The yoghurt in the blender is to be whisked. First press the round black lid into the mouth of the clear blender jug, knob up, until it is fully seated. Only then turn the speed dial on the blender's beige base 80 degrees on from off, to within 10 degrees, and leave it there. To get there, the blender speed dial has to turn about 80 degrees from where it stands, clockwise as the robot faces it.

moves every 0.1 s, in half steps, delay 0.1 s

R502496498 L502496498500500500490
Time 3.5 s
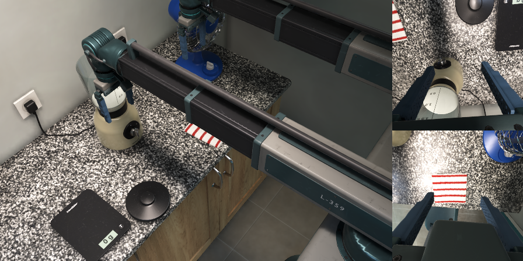C551 R487714509500600499566501575080e506651491 L431714443500600500435500424080e450651427

R511496491 L503496492498508504500
R522496480 L504496482495520511500
R542496466 L507492471492534519500
R559496454 L510488459485548525500
R570496449 L511484455481556526500
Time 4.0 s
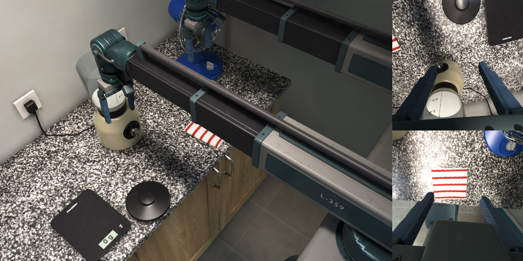C551 R493714504500600499566501575080e511651487 L431714439489599496422489438070e456651425

R572496451 L509480455479558526500
R573496456 L507476456475558525500
R573496458 L509472457473556525500
R575496460 L510468459471554525500
R579496462 L508466461469554523500
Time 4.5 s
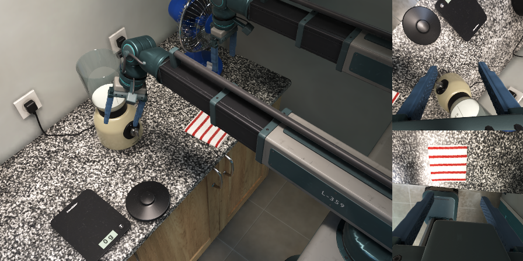C551 R513714492500600499566501575080e530651475 L434708427461591488409460492070e474651418

R578496464 L508462465465554522500
R578496464 L510460465463552522500
R580496468 L514458467461552522500
R582496471 L514454467459550522500
R582496471 L515452469459548522500
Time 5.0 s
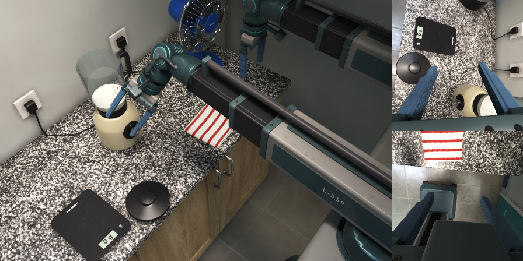C551 R534714483500600499566501575080e550651464 L436698418436576485429451551070e491651410

R581498473 L515452473457546522500
R581498475 L517450474455544521500
R581498477 L521448476453544521500
R583498477 L522448478451542521500
R583498477 L524446479449538521500
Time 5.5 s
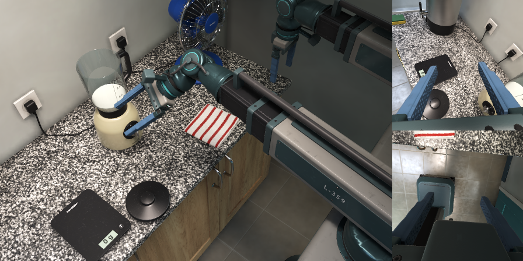C551 R556714476499600499566501575080e570651456 L441686411417555489469472591070e507651400

R572498482 L522452482456532519500
R554498486 L519462488466526514500
R533498492 L511476493481514510500
L504488496494506503500
hold
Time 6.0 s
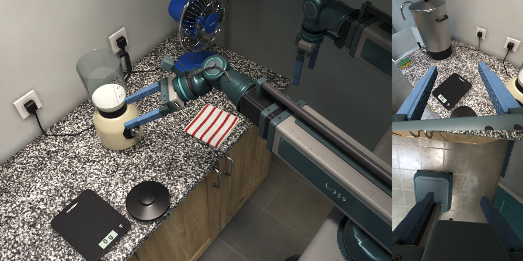C551 R571714473499600499566501575080e585651451 L446677408409541494493500600070e518651393

L500498498500500500500
hold
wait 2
R502498496 L502498496
hold
L502496496
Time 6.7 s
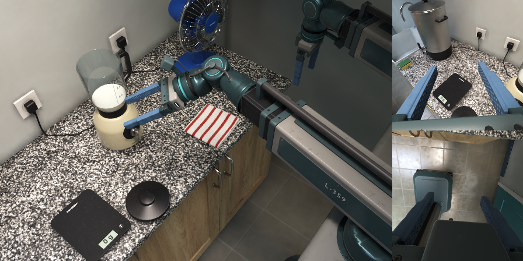C551 R571714472500600499566501575080e585651451 L446677408409541494493500600070e518651392

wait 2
L500498498
R500502498 L500502498
R500508498e498510498 L502508498e500510502
R502516498e500518498 L502514498e500518500
R502522498e500524498 L500522498e500524500
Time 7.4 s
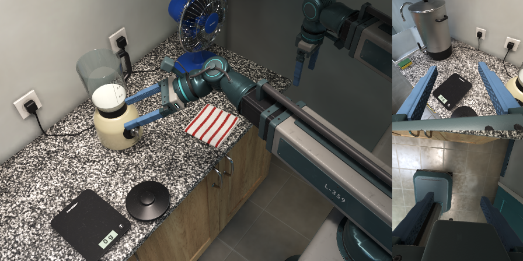C551 R571715472500600499566501575080e585652451 L446678408409541494493500600070e518652392

R502528498e500530498 L500528498e500530500
R500534498e498536498 L502534498e500536500
R500540498e498540498 L502540498e500540500
R500546498e500544498 L500546498e498544502
R502552498e500544498 L500552498e496544502
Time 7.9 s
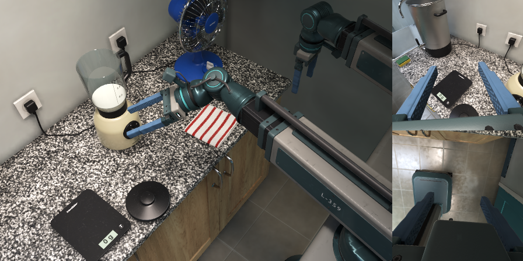C551 R571723472500600499566501575080e585661450 L446686408409541494493500600070e518661392

R502554498e500544498 L502552498e498544502
R502556498e500544498 L502550498e498544500
R500554498e498544498 L502546498e500544500
R500554498e498544500 L500546498e498544500
R500554500e500544500 L500546498e500544500
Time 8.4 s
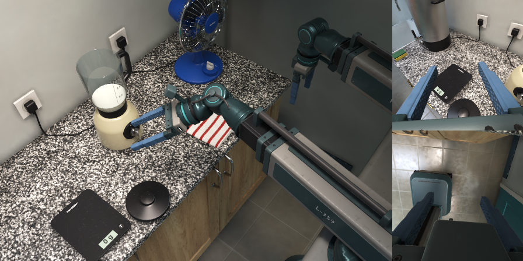C551 R571736472500600499566501575080e585673450 L446700408409542494493500600070e518673392

R502556500e500544500 L500548498e498544500
R502556498e500544498 L502548498e500544500
R500556498e500544498 L502548498e500544500
R500556498e498544498 L502548498e500544500
R500554498e500544498 L500544498e500544500
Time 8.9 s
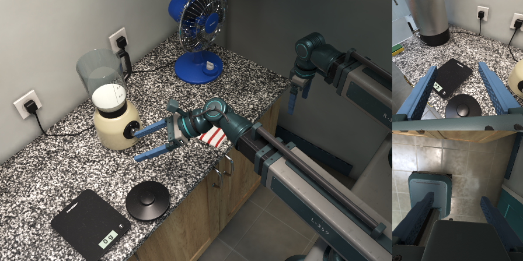C551 R571749472500600499566501575080e585686451 L446712408410542494493500600070e518686392

R502554498e500544498 L500544498e500544500
R502554498e500544498 L502546498e500544500
R502556498e500544498 L502548498e500544500
R500556498e498544498 L500548498e498544500
R500556498e498544498 L500548498e498544500
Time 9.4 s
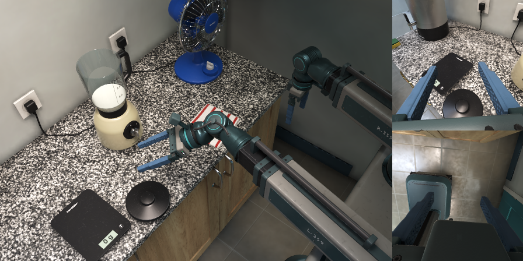C551 R571761472500600499566501575080e585698450 L446725408410542494493500600070e518698392

R500554498e500544498 L502544498e500544500
R502554500e500544498 L502544498e500544500
R502554500e500544500 L500546498e500544500
R500554498e500544498 L500546498e498544502
R500556498e498544498 L500548498e498544502
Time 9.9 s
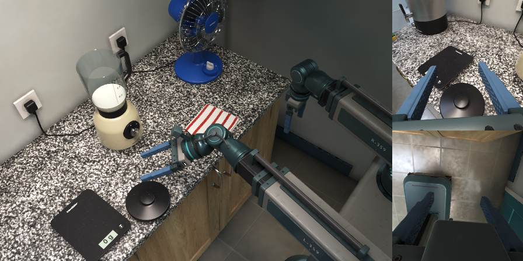C551 R571774473500600499566501575080e585711451 L446737408409542494493500600070e518711392

R500554498e500544498 L502548498e500544502
R502554498e500544498 L502546498e500544502
R502554498e500544498 L502546498e500544502
R500554500e500544498 L500546498e500544502
R500554500e498544500 L500546498e500544502
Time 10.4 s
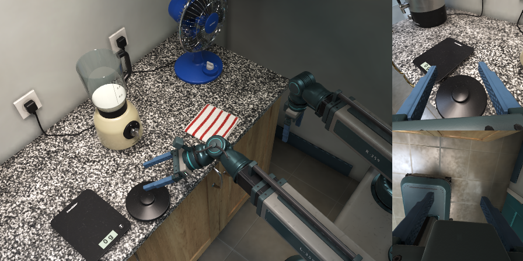C551 R571786472500600499566501575080e585723450 L446750408409542494493500600070e518723392

R500554498e500544498 L500546498e500544502
R502554498e500544498 L502546498e500544502
R502554498e500544498 L502546498e500544502
R500552498e500544498 L500546500e500544502
R500550498e498544498 L500542500e500544502
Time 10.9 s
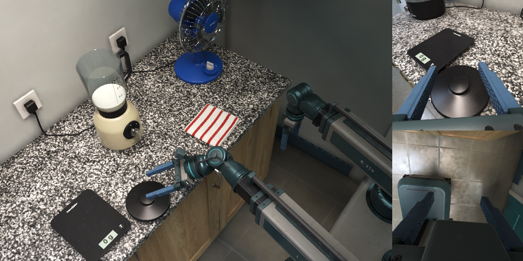C551 R571798472500600499566501575080e585736450 L446762408409542494493500600070e518736392

R500544500e498544498 L500538498e502544500
R502536500e500538498 L502530498e502538500
R502526498e500528498 L502522498e502528500
R500514498e500518498 L500514498e500518502
R500508498e498510498 L500508498e500510502
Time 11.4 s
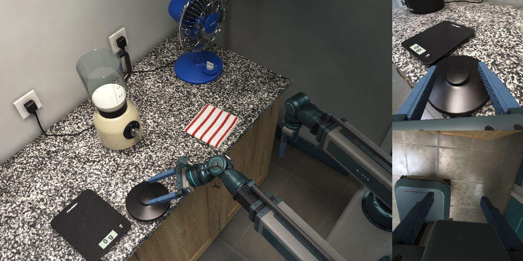C551 R571809472500600499566501575080e585746450 L446772408409540494493500600070e518746392

hold
hold
L498500498
L485512494501500494500
L471522493501498488500
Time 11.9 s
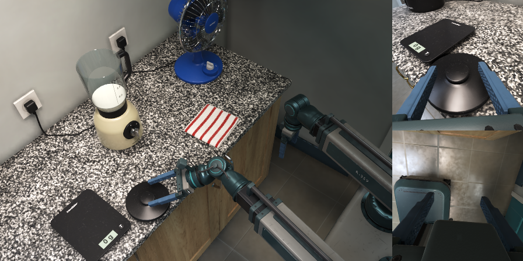C551 R571811472500600499566501575080e585748450 L446774408409541494493500600070e518748392

L475524493502498486500
L490520497501500488500
L498510498
hold
hold
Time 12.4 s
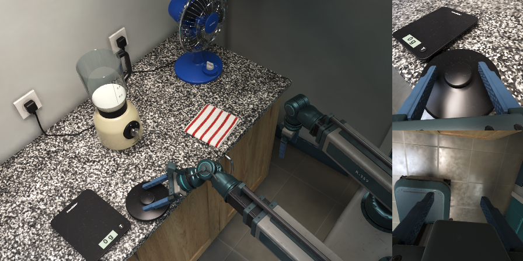C551 R571811472500600499566501575080e585748450 L441779407413549494493500600070e511748392

L502498498500500500465
hold
hold
hold
hold
hold
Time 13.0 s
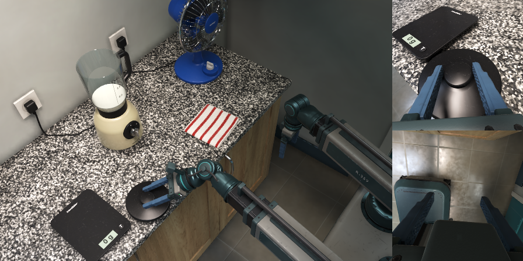C551 R571811472500600499566501575080e585748450 L441779407413550494493500600049e511748392

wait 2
R500496500 L500496500
R500492500 L500492500
R500484498e500486498 L502484498e500486498
R502476498e500478498 L502476498e502478498
R502470498e500472498 L502468498e500472498
R502464500e500466498 L500462498e500466498
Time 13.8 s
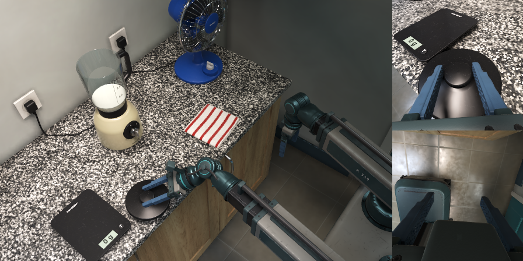C551 R571808472500600499566501575080e585745450 L441776407413550494493500600049e511745392

R500458498e498460498 L500456498e500460498
R500452498e498458498 L502452498e502458498
R500446498e500456498 L502446500e504456498
R502442500e500456498 L502442500e504456498
R502440500e500456498 L500442498e504456498
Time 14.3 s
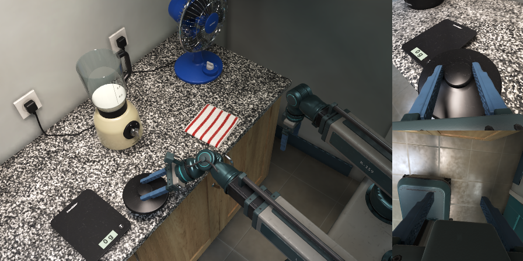C551 R571797472500600499566501575080e585734450 L441765407413549494493500600049e511734392

R502442498e500456498 L500448498e502456498
R500440498e498456498 L500448498e500456498
R500440498e498456498 L502446498e502456498
R500440498e498456498 L502446498e502456498
R502440498e500456498 L502448498e500456498
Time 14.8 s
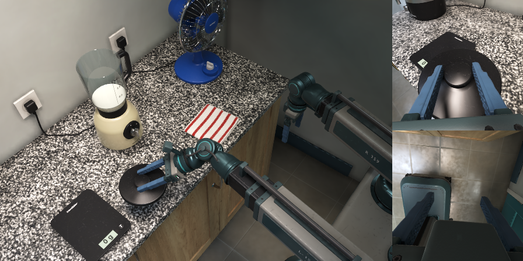C551 R571784472500600499566501575080e585722450 L441752407412548494493500600049e512722392

R502440498e500456498 L500448498e500456498
R500440500e500456498 L500448498e500456498
R500440500e498456498 L502448498e502456498
R502440498e500456498 L502446498e502456498
R502442498e500456498 L502450498e500456498
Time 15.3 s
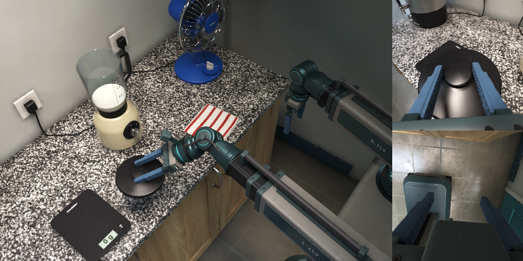C551 R571772473500600499566501575080e585709451 L441739407413548494493500600049e512709392

R500442498e498456498 L500450498e500456498
R500440498e498456498 L500448498e500456498
R502440498e500456498 L502446498e502456498
R502440498e500456498 L502446498e502456498
R502440498e498456498 L502448498e500456500
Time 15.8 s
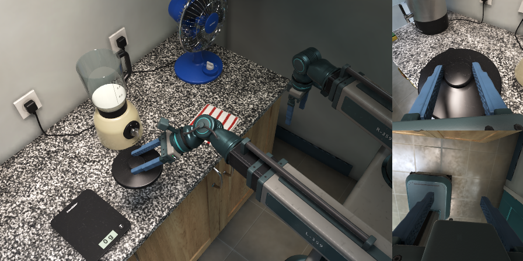C551 R571759472500600499566501575080e585697450 L441727407413548494493500600049e512697392

R500440498e498456498 L500448500e500456500
R500440500e498456498 L500448498e500456500
R500442500e498456500 L502448498e500456498
R502440498e500456498 L502446498e502456498
R502442498e500456498 L502448498e500456498
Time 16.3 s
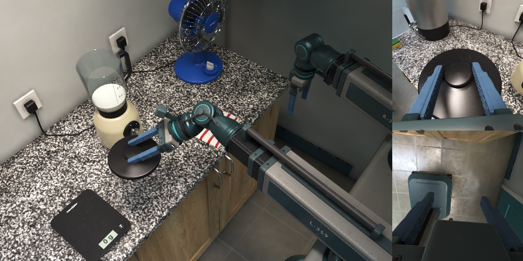C551 R571747473500600499566501575080e585684451 L441714407413548494493500600049e512684392

R502440498e500456498 L500448498e500456498
R502442498e500456498 L500450498e500456498
R500440498e498456498 L502448498e502456498
R500440498e498456498 L502448498e502456498
R502442498e500456498 L502450498e500456498
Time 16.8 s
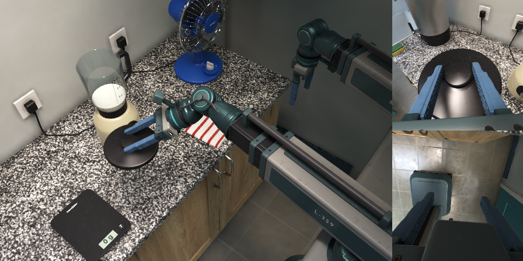C551 R571734472500600499566501575080e585672450 L441702407413548494493500600049e512672392

R502442498e500456498 L500448498e500456498
R500444498e498456498 L500450498e500456498
R500448498e498456498 L502454498e500456498
R502456498e500458498 L502462498e498458498
R502466498e500468498 L502470498e498468498
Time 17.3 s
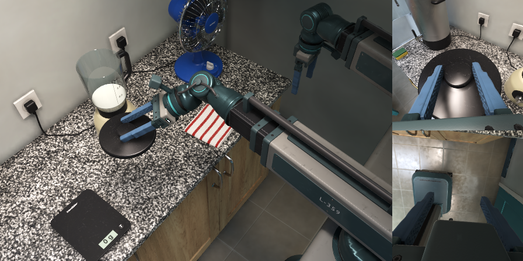C551 R571722472500600499566501575080e585659450 L441690407413549494493500600049e511659392

R502478498e500480498 L502478498e500480498
R500488498e498490498 L502486498e500490498
hold
L500496498
R502498500
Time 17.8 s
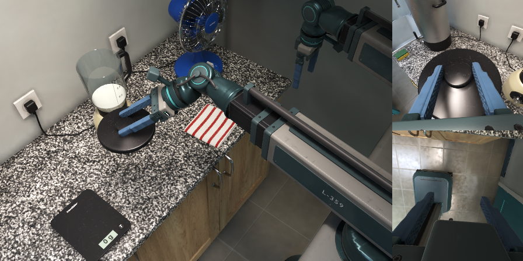C551 R571717472500600499566501575080e585654450 L441685407413550494493500600049e511654392

hold
hold
L494496519500502500500
L483498544500506500500
L472498573500508500500
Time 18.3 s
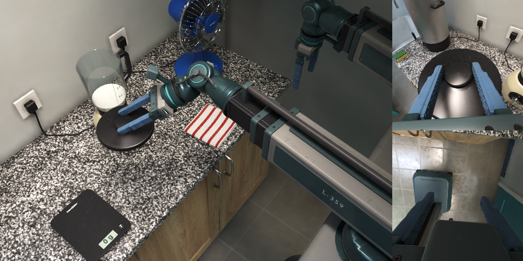C551 R571717472500600499566501575080e585654451 L440685410413549495494500600049e511654393

L464498593502510500500
L461498600502510500500
L461496600500510500500
L463496601500512500500
L463496601500512500500
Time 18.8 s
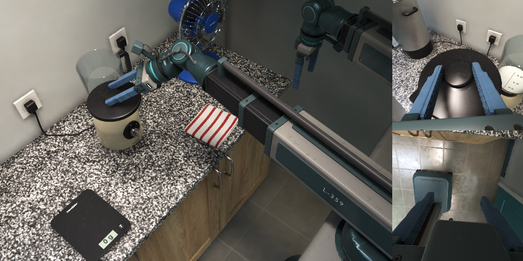C551 R571717473500600499566501575080e585654451 L429685436413550503503500600049e500654413

L461496600500510500500
L461496600500510500500
L461496598502512500500
L463496597502512500500
L466496591500510500500
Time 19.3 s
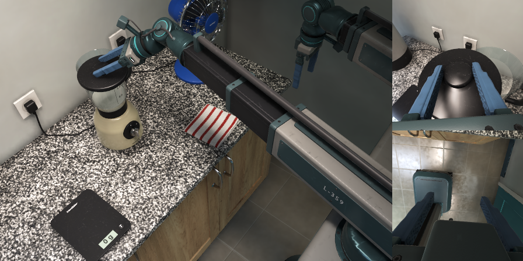C551 R571717473500600499566501575080e585654451 L418686464414550512513499599049e488654435

L469496581500508500500
L475496562500506500500
L484494540500506500500
L494494519
hold
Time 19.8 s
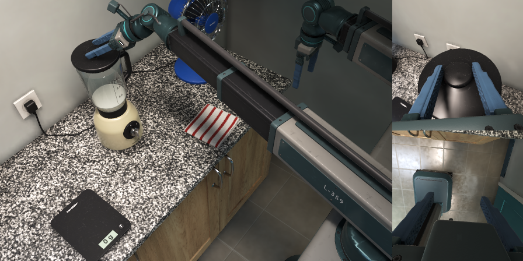C551 R571717473500600499566501575080e585654451 L410686482415550517519500598049e479654451

hold
hold
L500498498
R500506498e498510498 L500506498e498510502
R500524496e498526498 L502522496e500526502
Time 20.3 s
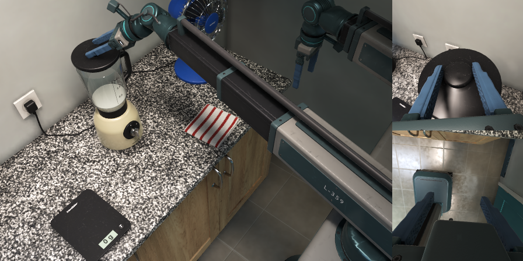C551 R571717473500600499566501575080e585654451 L410686482415550517520500598049e479654452

R502536496e498540498 L502534496e500540500
R502538498e500540498 L500536498e500540502
R502528498e498532500 L500528498e500532502
R500512498 Le500516502
hold
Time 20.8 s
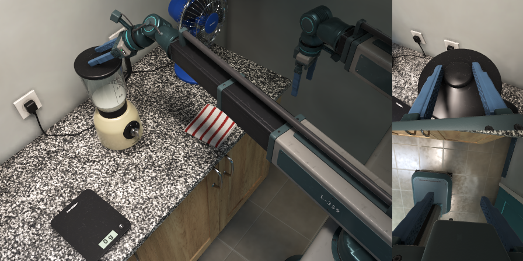C551 R571726472500600499566501575080e585663450 L411693482414549517520500598049e479663452

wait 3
L500502498500500498510
L500500498500500500521
hold
hold
L500498498500500500500
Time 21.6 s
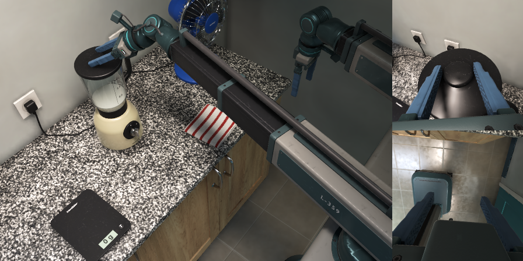C551 R571726472500600499566501575080e585663450 L410694482414549517520500598061e479663452

hold
hold
L504492496502500502500
L515478494503500508500
L529464489508500515500
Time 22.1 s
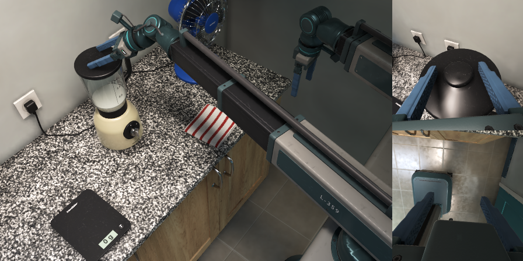C551 R571726472500600499566501575080e585663450 L411693482414547517519499598070e479663451

L545456475522506517500
L556454462537510512500
L553456455546514505500
L545460455548518501500
L541462456549518497500
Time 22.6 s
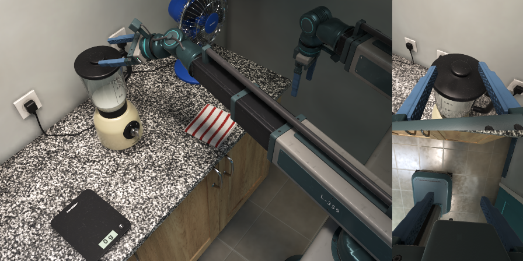C551 R571726472500600499566501575080e585663450 L423683474412531536528473592070e492663435

L541458454549518495478
R502498498 L543454454549520493500
L543452452547520493500
L539458460537518494500
L529468471526512497500
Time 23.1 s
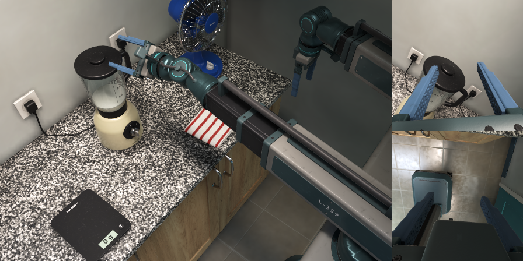C551 R571726472500600499566501575080e585663451 L435672462422514561540435565059e499663408

L516480484514506498500
hold
hold
hold
hold
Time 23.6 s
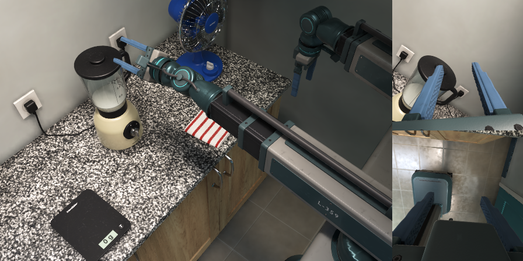C551 R571726472500600499566501575080e585663451 L438669460425509565541429557048e501663400

hold
L502498498
R500504498e498506498 L502502498e500506500
R500512498e498514498 L502510498e500514500
R502518498e500522498 L500518498e500522500
R502524498e500526498 L500524498e498526500
R502530498e500534498 L500528498e500534500
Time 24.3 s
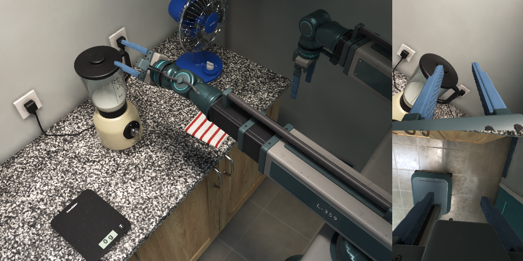C551 R571729472500600499566501575080e585666450 L438672460425509565541429557048e501666400

R500536498e498538498 L502534498e500538500
R500542498e498540498 L502542498e500540500
R502548498e500544498 L502548496e500544500
R502554498e500544498 L502552496e500544500
R502554498e500544498 L500548498e498544500
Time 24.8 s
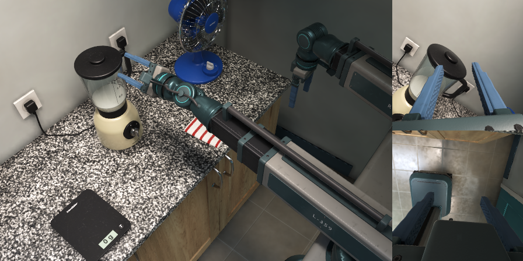C551 R571740472500600499566501575080e585676450 L438684460425510565541429558048e501676400

R500554498e498544498 L500546498e498544500
R500554498e498544498 L502546498e500544500
R502556498e500544498 L502548498e500544500
R502554498e500544498 L502546498e500544500
R502554498e500544498 L502544498e500544500
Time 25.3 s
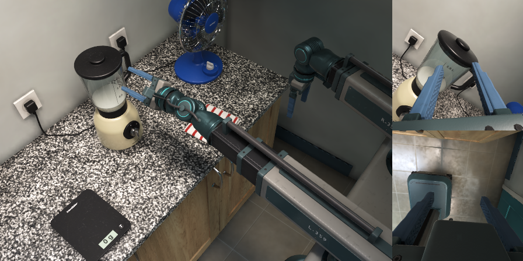C551 R571753472500600499566501575080e585689450 L438697460425511565540429558048e501689401

R500554498e498544498 L502544498e500544500
R500554498e498544498 L500544498e500544500
R500554498e498544498 L500544498e498544500
R502554498e500544498 L500546498e500544500
R502554500e500544500 L502546498e500544500
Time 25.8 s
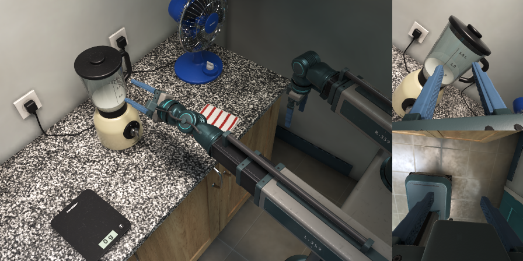C551 R571765472500600499566501575080e585701450 L438709460425510565541429558048e501701401

R502556500e500544500 L502546498e500544500
R500556498e498544498 L502546498e500544500
R500554498e498544498 L502544498e500544500
R502554498e500544498 L502544498e500544500
R502554498e500544498 L500546498e500544500
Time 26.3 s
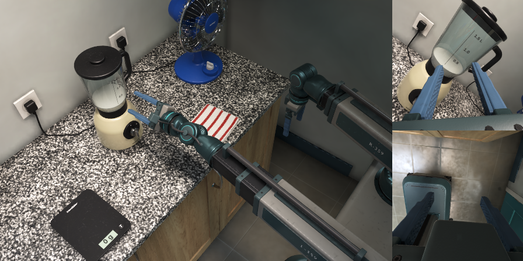C551 R571778472500600499566501575080e585714451 L438722460425510565541429558048e501714401

R500554498e500544498 L500546498e498544500
R500554498e498544498 L500546498e500544500
R500554498e500544498 L502546498e500544500
R502554498e500544498 L502544498e500544498
R502554498e500544498 L502544498e500544498
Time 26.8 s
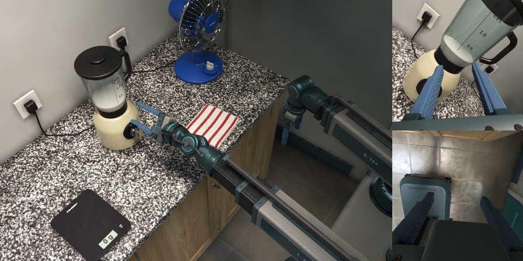C551 R571790472500600499566501575080e585726450 L438734460425511565540429558048e501726401

R502554500e500544498 L502546498e500544500
R500556500e498544500 L500546498e500544500
R500554498e498544498 L500544498e500544500
R500556498e500544498 L500546498e500544500
R502554498e500544498 L502544498e500544500
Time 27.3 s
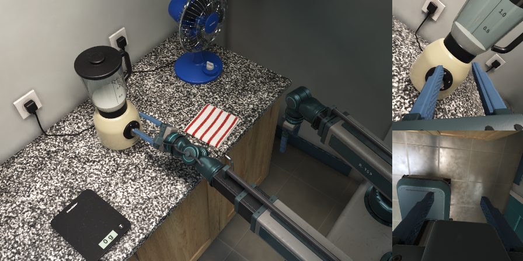C551 R571803472500600499566501575080e585739450 L438747460425511565541429558048e501739401

R502554498e500544498 L502544498e500544500
R500554498e500544498 L502544498e500544500
R500554500e498544500 L500546498e500544500
R500552500e500544498 L500544498e500544500
R502548498e500544498 L502540498e500544500
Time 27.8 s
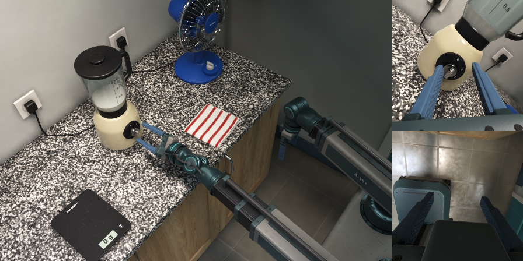C551 R571815472500600499566501575080e585751450 L438759460425510565541429558048e501751401

R502540498e500544498 L502532498e500544498
R502530498e500532498 L502524498502500502500e500532500
R500520498e498522498 L500516498e500522500
R500510498e498512498 L500510498e500512500
hold
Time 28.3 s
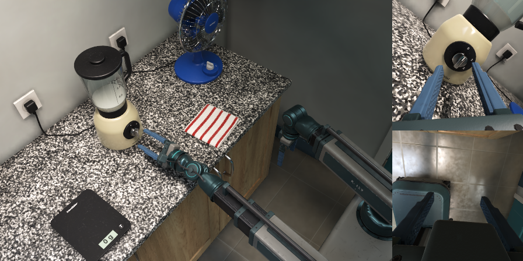C551 R571824472500600499566501575080e585761450 L438767460425509565542429557048e501761400

L502498498
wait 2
L489496513
L475496527
L470496533500502500500
L471496529
